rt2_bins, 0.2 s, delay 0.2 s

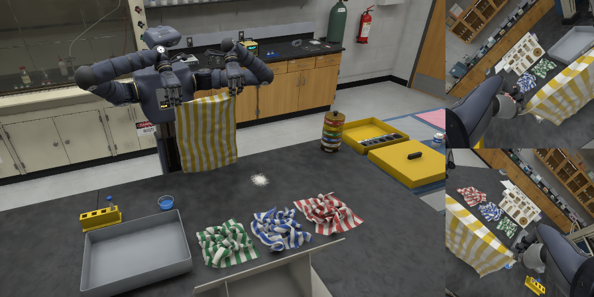R 399 -18 427, 10 1 -99, 99 6 10, 0, tips 14 38 125, 22 49 125, 4 53 126, -12 47 122, -28 49 109. L 423 227 427, 10 -3 -100, -96 25 -10, 0, tips 16 -42 124, 22 -48 125, 9 -54 126, -13 -47 122, -27 -49 109. Base. Camera 1549 -281 899, -79 31 -52, 40 92 -5

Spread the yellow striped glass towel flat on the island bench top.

0 128 128 126 128 128 128 255 128 128 128 128 128 128 128 128 128 128 128 128 128 128 128 128 128 126 128 128 128 255 128 128 128 128 128 128 128 128 128 128 128 128 128 128 128 128 128 128
